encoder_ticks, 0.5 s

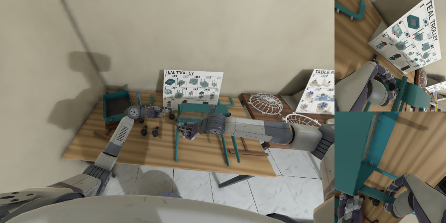R joints 70 48 -98 117 -121 39 0, 477 -30 145, 28 92 -28, 5 -31 -95, 16, tips 15 29 124, 24 60 126, 6 61 125, -10 43 56, -22 42 51. L joints 17 14 -15 92 66 -58 73, 582 31 160, 1 -100 -3, -75 -3 66, 14, tips 15 -31 124, 24 -60 125, 6 -61 125, -10 -43 55, -22 -42 50. Torso joints 689. Base. Head 5 49. Camera 127 6 677, 65 5 -76, 8 -100 0
2841,2591,929,3380,673,2496,2045,16,15,29,124,24,60,126,6,61,125,-10,43,56,-22,42,51,2246,2206,1876,3093,2796,1383,2873,14,15,-31,124,24,-60,125,6,-61,125,-10,-43,55,-22,-42,50,689,0,0,2048,2101,2608

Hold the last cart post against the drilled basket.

2808,2628,893,3325,859,2266,1830,1,19,41,121,23,51,123,6,57,124,-10,44,56,-21,41,52,2248,2195,1867,3088,2783,1390,2877,0,16,-42,121,23,-55,123,6,-55,123,-10,-43,55,-21,-41,51,691,0,0,2048,2102,2608
